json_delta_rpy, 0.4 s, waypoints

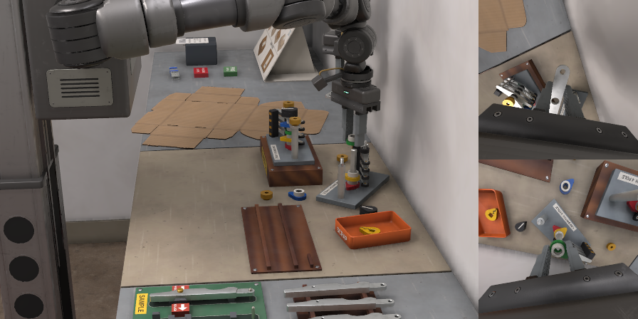R 591 4 133, 0 0 -100, -46 89 0, 30. L 615 231 187, 0 0 -100, 81 -58 0, 23. Base. Camera 269 -1597 730, 4 93 -37, 100 -5 -2

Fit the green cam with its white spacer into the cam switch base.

{"right": {"position": {"x": 2.2, "y": 4.1, "z": -8.2}, "rotation": {"roll": 0.1, "pitch": -0.2, "yaw": 0.0}, "grip": 0.22}, "left": {"position": {"x": -0.1, "y": -0.4, "z": 0.6}, "grip": 0.12}, "base": {"forward": -0.1, "left": 0.0, "turn_left": 0.0}}
